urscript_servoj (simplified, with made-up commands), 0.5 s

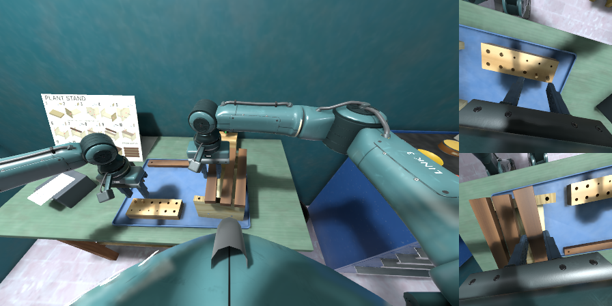R joints 85 6 -90 90 86 -90 84, 408 55 166, -1 0 -100, 0 100 0, 31. L joints 70 71 -86 118 77 -80 47, 376 308 101, 0 0 -100, 3 100 0, 46. Torso joints 410. Base. Head 0 45. Camera 111 0 560, 71 0 -71, 0 -100 0
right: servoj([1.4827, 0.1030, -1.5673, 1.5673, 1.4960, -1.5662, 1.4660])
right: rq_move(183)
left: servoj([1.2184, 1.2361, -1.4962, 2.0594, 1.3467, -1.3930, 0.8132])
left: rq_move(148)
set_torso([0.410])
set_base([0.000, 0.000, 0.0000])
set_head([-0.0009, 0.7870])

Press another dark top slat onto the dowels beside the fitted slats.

right: servoj([1.4820, 0.1041, -1.5660, 1.5687, 1.4958, -1.5653, 1.4654])
right: rq_move(255)
left: servoj([1.1814, 1.2286, -1.5113, 2.0370, 1.3113, -1.3487, 0.8063])
set_base([0.000, 0.000, 0.0002])
